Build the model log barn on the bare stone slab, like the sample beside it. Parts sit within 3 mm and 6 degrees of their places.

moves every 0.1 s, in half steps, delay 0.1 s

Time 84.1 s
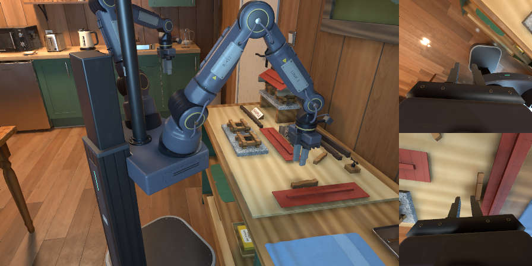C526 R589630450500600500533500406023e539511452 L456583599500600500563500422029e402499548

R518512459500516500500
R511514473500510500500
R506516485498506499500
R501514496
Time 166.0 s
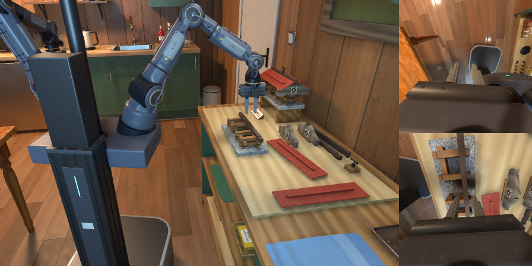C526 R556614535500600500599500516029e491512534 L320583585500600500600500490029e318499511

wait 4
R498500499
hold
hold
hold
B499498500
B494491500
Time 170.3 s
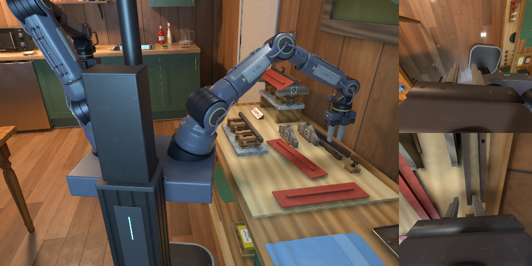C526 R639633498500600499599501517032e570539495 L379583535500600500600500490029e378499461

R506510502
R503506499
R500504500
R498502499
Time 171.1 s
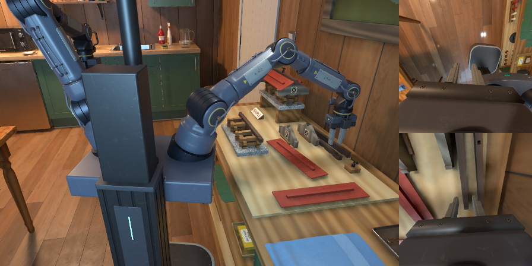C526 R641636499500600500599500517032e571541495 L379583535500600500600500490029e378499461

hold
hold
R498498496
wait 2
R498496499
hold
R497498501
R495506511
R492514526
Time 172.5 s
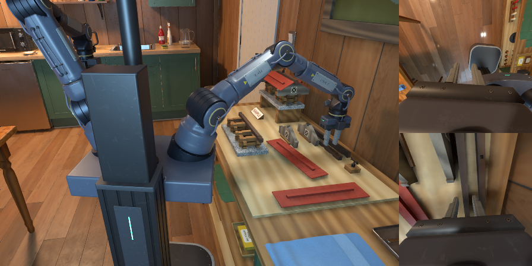C526 R639643507500600499599500517032e571547500 L379583535500600500600500490029e378499461

R498518503
hold
hold
R498496499501500498468
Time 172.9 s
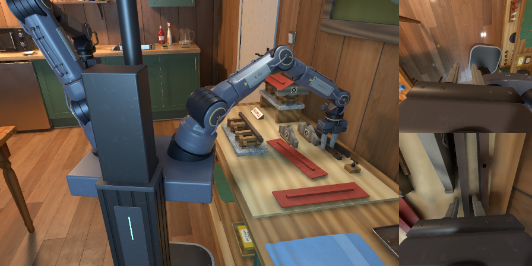C526 R638646509500600499599500517032e571548501 L379583535500600500600500490029e378499461

hold
hold
hold
hold
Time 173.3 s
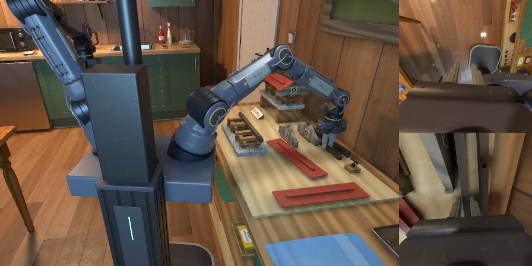C526 R639646509500600500599500517015e571548501 L379583535500600500600500490029e378499461

hold
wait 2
R499476497
R499454497
R497434498
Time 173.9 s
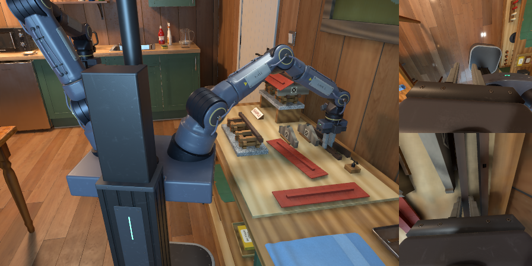C526 R639643509501600500599499517015e570545500 L379583535500600500600500490029e378499461

R497426498
R496422499
R488422499
R468426500
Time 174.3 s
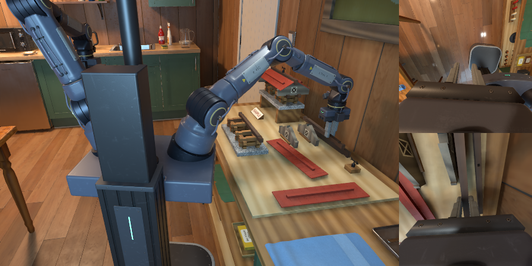C526 R638628509501600500599499517015e566536498 L379583535500600500600500490029e378499461

R443434502e451436498
R418458507e438432499
R398478508e432430493
R386494508e431432487
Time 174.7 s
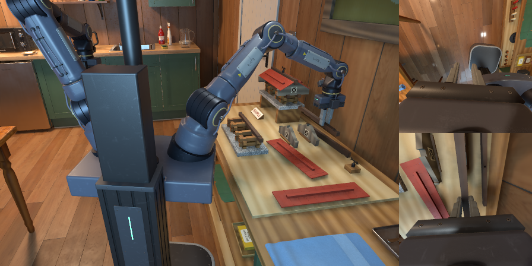C526 R625617510501600500599499517015e554522497 L379583535500600500600500490029e378499461

R385500509501500503500e436440484
R382504510
R382504510
R382504510
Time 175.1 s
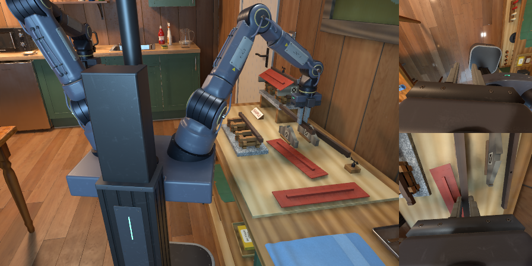C526 R601618512500600500599500517015e541510492 L379583535500600500600500490029e378499461

R385504509
R386506508e450468471
R387504510
R387504510
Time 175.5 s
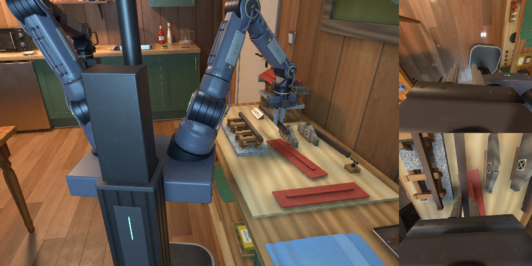C526 R577619514500600500599500517015e530503486 L379583535500600500600500490029e378499461

R388504509
R399506507
R413508507e465490495
R433510506e471494504
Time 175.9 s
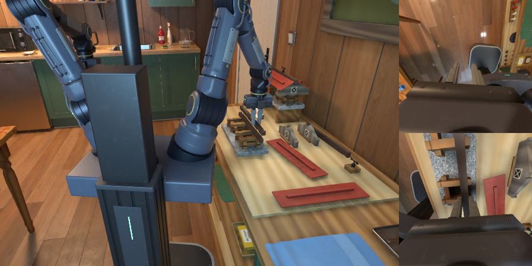C526 R555621516500600500599500517015e522499482 L379583535500600500600500490029e378499461

R448510506
R463512501
R476514500
R487514498
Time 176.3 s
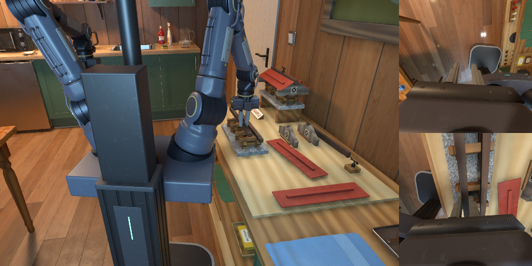C526 R545623518500600500599500517015e519499484 L379583535500600500600500490029e378499461

R494512501
R498510499
R500508500
R499504497
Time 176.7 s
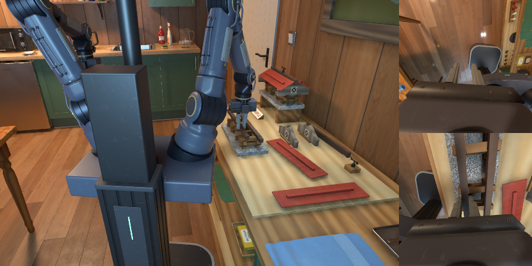C526 R544626518500600500599500517015e519500486 L379583535500600500600500490029e378499461

R499502497
hold
R501502498
hold
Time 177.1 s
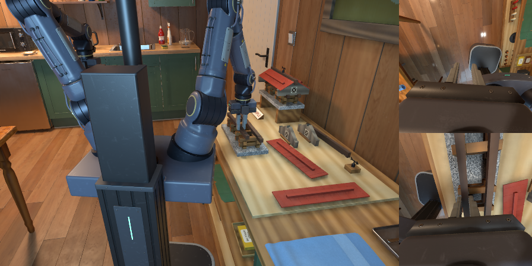C526 R543627518500600500599500517015e519500487 L379583535500600500600500490029e378499461

hold
hold
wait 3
R501500498
hold
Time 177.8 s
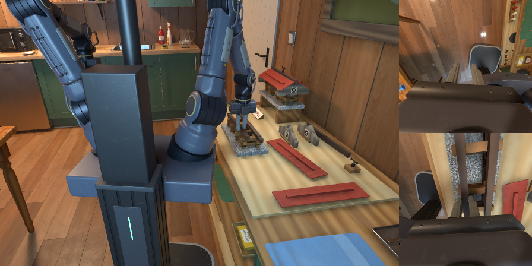C526 R544627518500600500599500517015e519501487 L379583535500600500600500490029e378499461

hold
hold
R501506498
R500512500
R501514498
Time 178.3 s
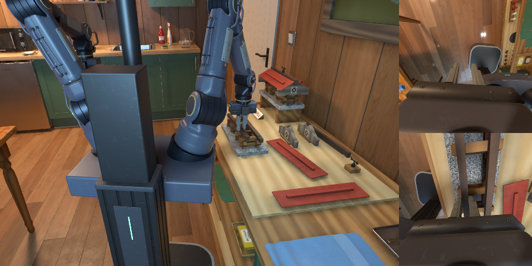C526 R544628518500600501599500517015e520501489 L379583535500600500600500490029e378499461

R499514497
R499512497
hold
hold
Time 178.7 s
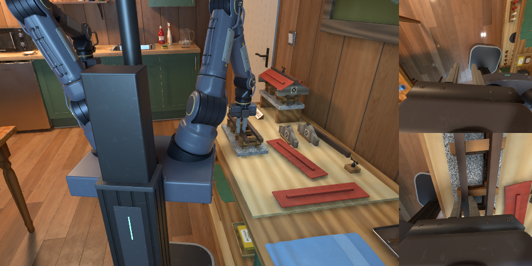C526 R544630518500600501599500517015e521502490 L379583535500600500600500490029e378499461

R501502498
hold
R499502497498500499500
hold
hold
R499504497497500501514
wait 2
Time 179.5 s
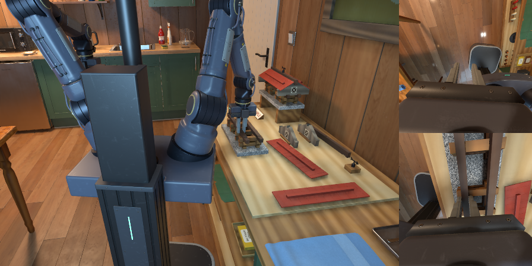C526 R544630518500600501599500517015e521502490 L379583535500600500600500490029e378499461

hold
hold
R501498498
R501494498500500500503
